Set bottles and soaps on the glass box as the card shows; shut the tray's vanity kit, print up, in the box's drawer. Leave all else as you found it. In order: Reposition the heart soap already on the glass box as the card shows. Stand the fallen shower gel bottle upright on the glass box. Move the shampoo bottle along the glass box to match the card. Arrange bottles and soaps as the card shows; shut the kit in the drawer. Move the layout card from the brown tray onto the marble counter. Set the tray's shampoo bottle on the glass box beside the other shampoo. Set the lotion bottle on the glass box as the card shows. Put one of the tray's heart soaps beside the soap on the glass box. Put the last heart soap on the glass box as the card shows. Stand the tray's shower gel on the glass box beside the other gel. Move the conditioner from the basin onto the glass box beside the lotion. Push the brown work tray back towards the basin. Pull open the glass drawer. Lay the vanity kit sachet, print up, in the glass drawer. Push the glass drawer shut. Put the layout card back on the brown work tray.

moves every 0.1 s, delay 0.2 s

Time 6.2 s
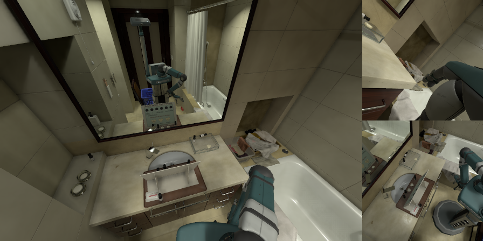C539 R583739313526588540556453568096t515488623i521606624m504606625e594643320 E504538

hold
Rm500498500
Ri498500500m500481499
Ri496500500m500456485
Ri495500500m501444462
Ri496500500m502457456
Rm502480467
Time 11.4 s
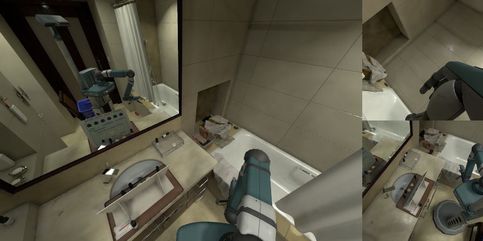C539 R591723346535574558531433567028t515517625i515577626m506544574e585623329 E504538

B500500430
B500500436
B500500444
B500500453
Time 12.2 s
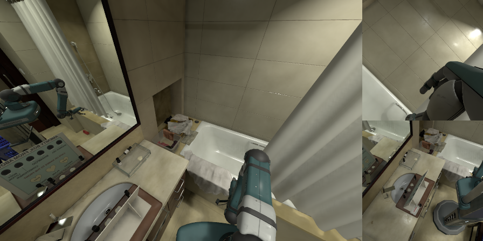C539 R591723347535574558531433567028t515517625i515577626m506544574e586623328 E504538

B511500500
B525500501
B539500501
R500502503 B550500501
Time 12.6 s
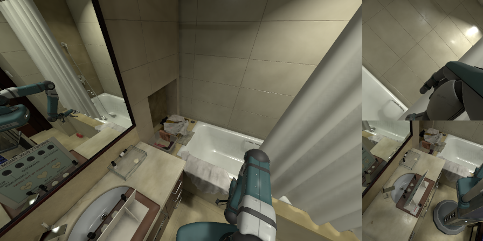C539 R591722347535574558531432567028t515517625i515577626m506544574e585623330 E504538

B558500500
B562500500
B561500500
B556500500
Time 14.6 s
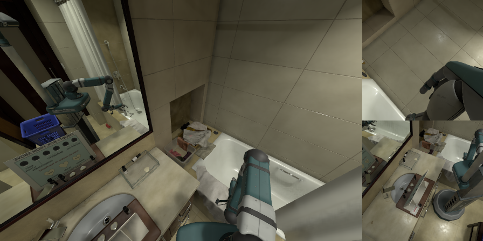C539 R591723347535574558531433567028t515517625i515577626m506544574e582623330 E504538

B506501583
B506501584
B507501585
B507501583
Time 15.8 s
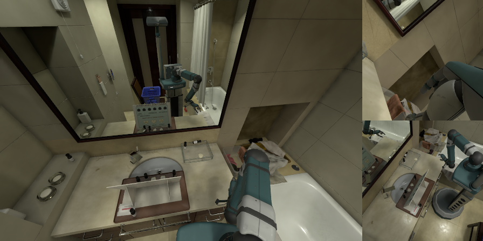C539 R591723347535574558531433567028t515517625i515577626m506544574e583623330 E504538

R501500500 B503500536
B502500527
B501500519
B500500510
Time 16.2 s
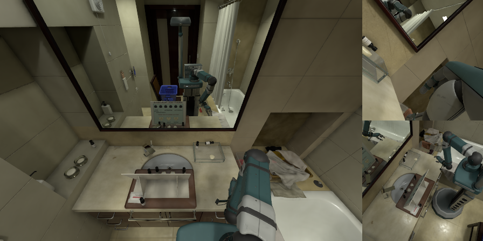C539 R591723347535574558531433567028t515517625i515577626m506544574e584623329 E504538

hold
hold
hold
E502510
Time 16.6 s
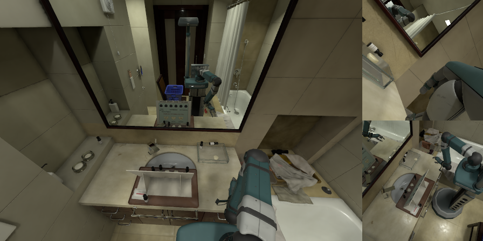C539 R591723347535574558531433567028t515517625i515577626m506544574e585623329 E504538

E507532
E512556
E515566
E512553
hold
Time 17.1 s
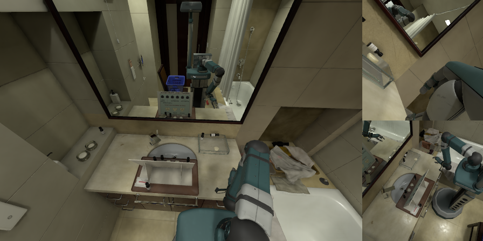C549 R595719345537574557534433566028t515517625i515577626m506544574e589619327 E507549

hold
hold
hold
hold
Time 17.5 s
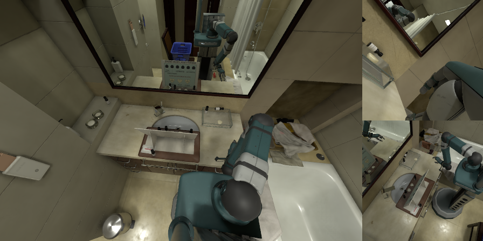C555 R598717344538574556535433565028t515517625i515577626m506544574e591616326 E508555

hold
R498499507497498498500t500499500i500501500
R496498514494495497500t500497500i500504500
R493497524490492494500
R491496532487490492500
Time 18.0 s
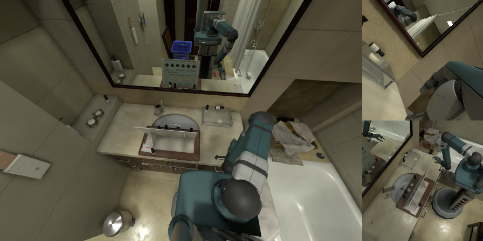C555 R597716347538575554532435569029t515516625i515578626m506544574e589614327 E508555

R489495539485487490500i500501500
R487494542484486489500
R487494544484485488500
R486494545484485488500
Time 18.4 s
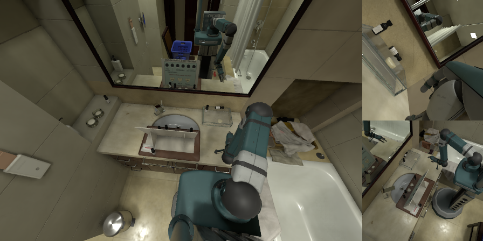C555 R593715362541580544510448585033t515514625i515580626m506544574e580600330 E508555

R486494545484485488500
R486494544485485487500
R485495544485484487500
R485495544485484488500
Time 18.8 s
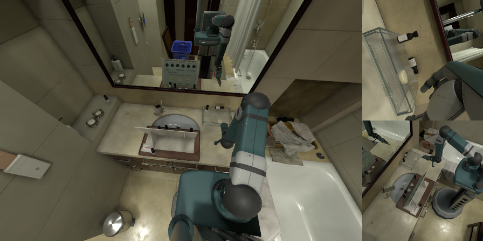C555 R589713380548580536482470593033t515514625i515580626m506544574e571589331 E508555

R486495541487485488500
R488496536489487490500
R490497528491490492500
R492497519494493495500
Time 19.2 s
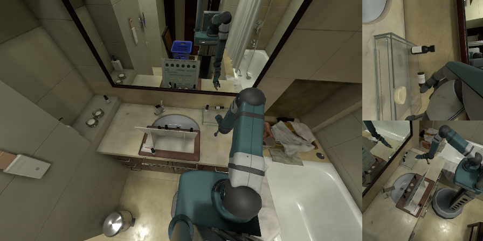C555 R584711397555578531458493591033t515514625i515580626m506544574e564585331 E508555

R495499509497496497500
R498500503
hold
hold
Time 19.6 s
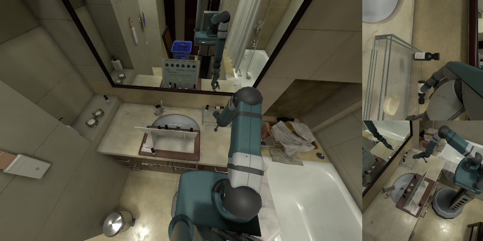C555 R582710402557577531452501588033t515514625i515580626m506544574e562585332 E508555

R502506501
R506512503500501500500
R510519505500502500500
R511525506500502501500
R509524505500502500500
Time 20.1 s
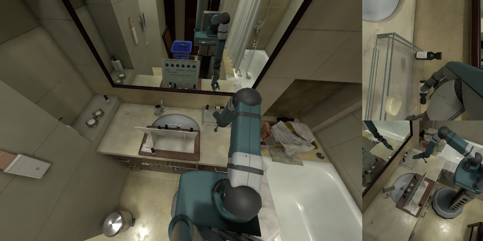C555 R584714403557577530452501588033t515514625i515580626m506544574e564590333 E508555

R506520503t500505500i500495500
R503517501
R501514500t500505500i500495500
R500508500t500505500i500494500
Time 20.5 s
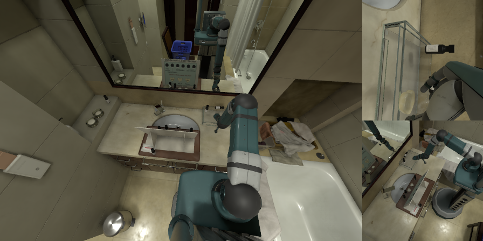C555 R587724405557577529454501589028t515517625i515577626m506544574e566599335 E508555

Rt500505500i500494500
Ri500494500
R500500500t500502499i500497499
Rm500500498
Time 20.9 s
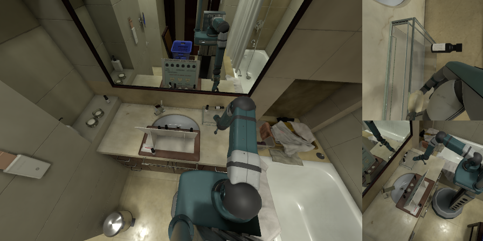C555 R587726405557577529454501589023t515520625i515573626m506544574e566601336 E508555

hold
R500498500m500500497
R499492501
R498485503
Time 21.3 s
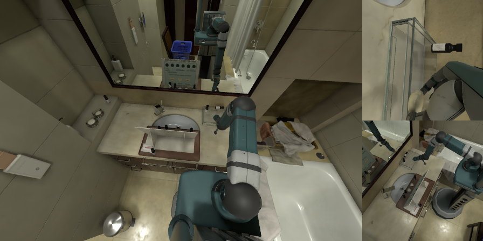C555 R587726405557577529454501589023t515520624i515573625m506544573e566600335 E508555

R493486511500499500500
R489491520500497500500
R489500521
R491507516500498500500
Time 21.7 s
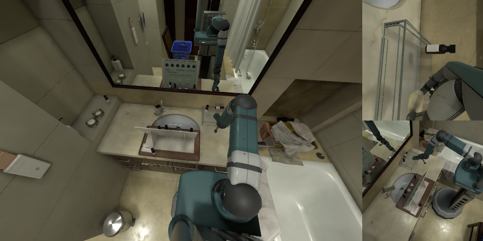C555 R585721410557577530452500588023t515520624i515573625m506544571e564597335 E508555

R494512509
R497513504
R499509502500501502500
R500504501498504505500
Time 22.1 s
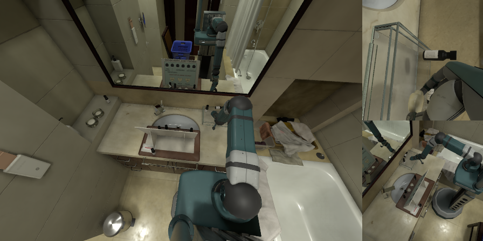C555 R582725414556577531451501587023t515520624i515573625m506544571e562603337 E508555

R501499501496507509500
R502498502494511513500
R502498503494514516500
R502499503494517517500
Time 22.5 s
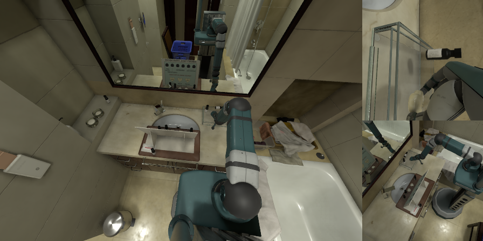C555 R582726415551583524457500590023t514520624i515573625m506544571e563602337 E508555

R503499502495518517500
R503499502496519517500
R503499502498518516500
R503500501499517514500
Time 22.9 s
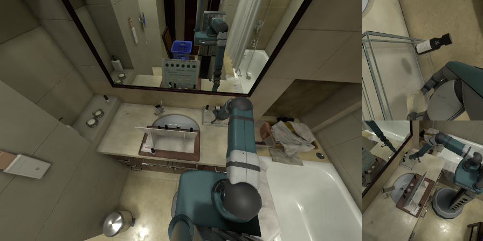C555 R583726415529596505485500599023t514520624i515572625m506544571e564602336 E508555

R502500500499513510500
R501500500499509507500t501502500
R501500500500505503500t500501500i500499500
Rt500499500i500501500
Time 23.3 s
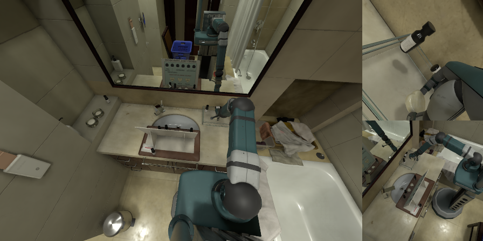C555 R583726415515599499504500600023t514520624i515572625m506544571e566602336 E508555

R500500500500500500500t500496500i500504500
Rt500494500i500506500
Rt500494500i500508500m500500501
Ri500507500m500500502
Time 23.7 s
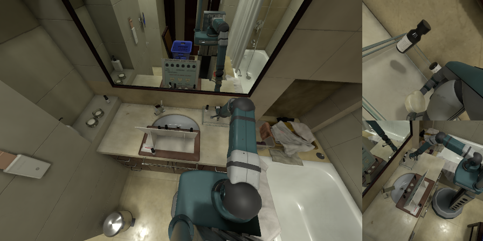C555 R583726415513599499506500600026t514518624i515574625m506544571e566602336 E508555

Ri500506500m500500503
Ri500501500
Rt501500500
Ri501498500
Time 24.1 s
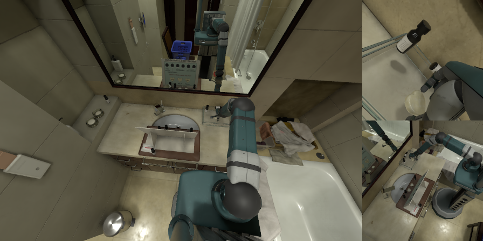C555 R583726415513599499506500600034t514513624i515582625m506544573e566602336 E508555

Ri500498500
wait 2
R500500500500497498500
R499500500500493495500
R498501499501488491500
R498501499502484488500
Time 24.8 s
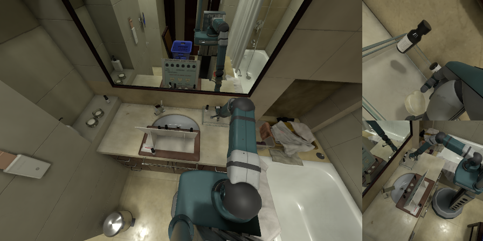C555 R583726415515599499503500600033t515513624i515580625m506544574e565602336 E508555

R497501499502483486500
R497501499502484486500t500505500i500495500
R498501499502487489500
R499501499501491492500i500495500
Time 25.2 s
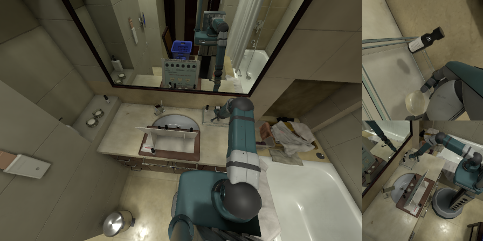C555 R582726415532594507481499598033t515514624i515580625m506544574e564602336 E508555

R499501500501495496500t500504500i500495500
Rt500503500
Rt500503500i500496500
Rt500504500i500496500
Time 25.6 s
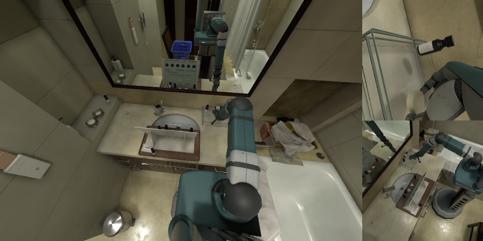C555 R582726415540591513470500595024t515519624i515573625m506544574e563602336 E508555

R500500500500500500500t500500501i500498500
Rt501501500m500500499
Rm500500498
R501500500499503503500t501503500i501497500
R501500500499507506500m500500498
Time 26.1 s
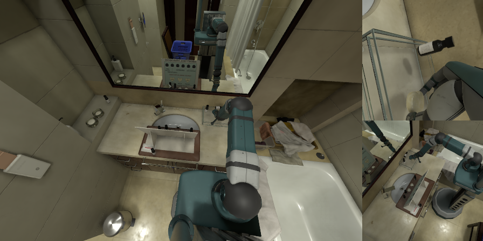C555 R582726415540591513470500595023t515519624i515572625m506544573e563602336 E508555

R502500501498511510500t500503500
R503500501498515513500
R503500501498518515500t501503499m500500499
R504500500499520516500
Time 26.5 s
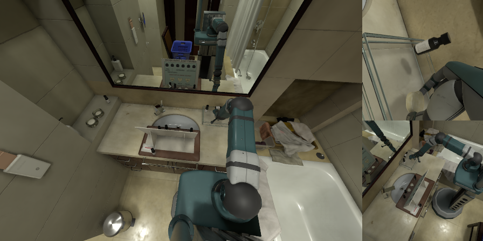C555 R582726415532595506481500598023t515520625i516572626m506544571e564602336 E508555

R504500500500521516500
R504500500501521515500
R504501500502521515500
R504501499504521514500
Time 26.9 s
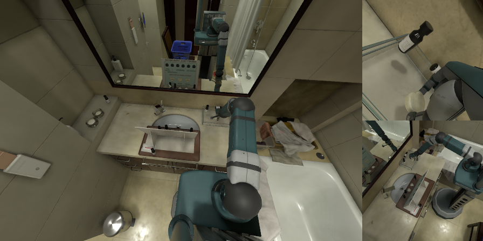C555 R583726415510600499511500599022t515520624i516572626m506544571e566602336 E508555

R504501498505521514500
R504501498506521514500
R503501497507521514500
R502501497508520514500
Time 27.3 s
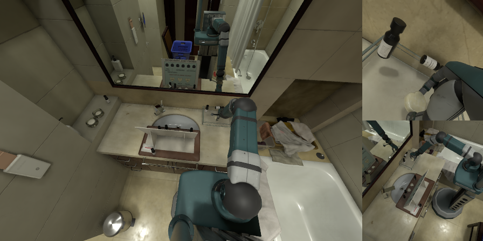C555 R584726415487599507545499589022t515520624i516572626m506544571e568602335 E508555

R502501497510520514500
R502502497512519513500
R502502496512517512500
R502503496512515511500
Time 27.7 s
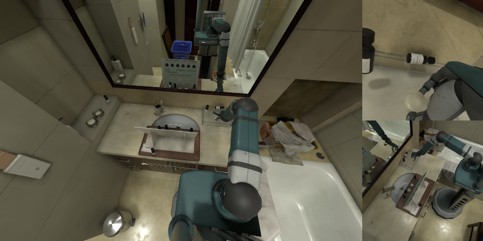C555 R584726414472592527569500573022t515520624i516572626m506544571e569602335 E508555

R502502497510511509500
R501502498507507506500t500501500
Ri500499500
R500501500501501501500t500499500i500501500
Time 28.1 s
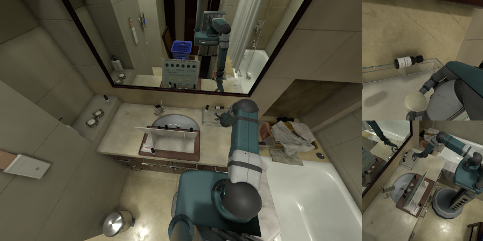C555 R584726414466583545580500560022t516520624i516572626m506544571e570605335 E508555

R500501500t500497500i500504500
Rt500495500i500506500
Rt500492500i500509500m500500502
Rt499491500i499509499m500500503
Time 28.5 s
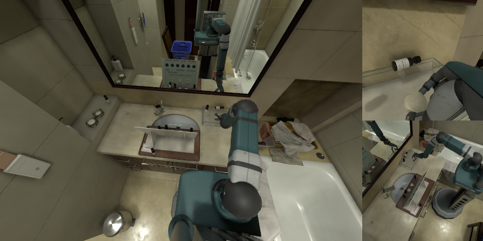C555 R584726414466582546581500559025t516519624i516574626m506544571e570605335 E508555

Rt499492500i499507499
Rm500500502
hold
Rt499504500i500498500
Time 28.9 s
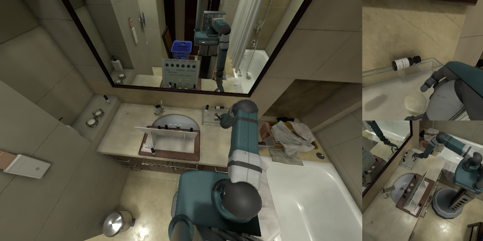C555 R584726414466582546581500559038t516510624i515583625m506544573e570605335 E508555

Rt499506500i500496500m500500499
Rm500500498
R501500500
R501494501t499501500i500500501
R502487503500499499500t499497500i500503500m500500501
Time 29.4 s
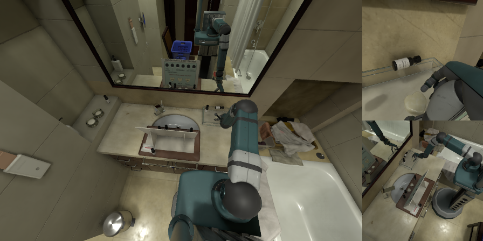C555 R584726414466582546581500559033t516514624i515580625m506544573e570605335 E508555

R504480510498498498500t500495500i500504500m500500502
R507476519497497497500i500503500
R510475530495495496500
R512476536494494495500
